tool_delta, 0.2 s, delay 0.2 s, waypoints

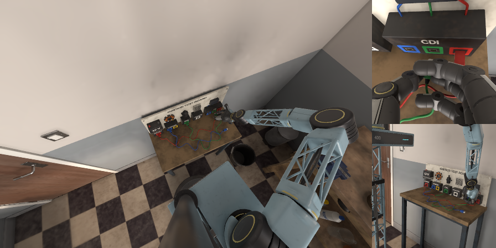R 283 1071 556, -40 79 46, 87 17 46, 11, tips 0 -30 180, 30 -19 146, 0 4 171, -30 -19 147. Base. Head 56 66. Camera 1132, 0 91 41, 100 0 0

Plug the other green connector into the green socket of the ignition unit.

R511500508498500502489t500515496i500500500m500483490r500500500 B500500500
